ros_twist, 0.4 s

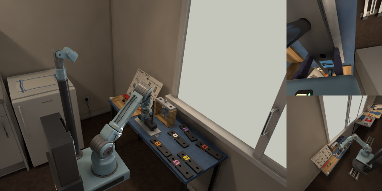R 531 257 72, 0 0 -100, -100 0 0, 55. Base. Camera -249 -862 1108, 48 72 -50, 84 -54 3

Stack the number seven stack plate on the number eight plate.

twist: {linear: {x: -0.004, y: 0.000, z: -0.013}, angular: {x: -0.01, y: 0.01, z: 0.00}}
gripper: {position: 0.045}
cmd_vel: {linear: {x: 0.000, y: 0.000}, angular: {z: 0.000}}
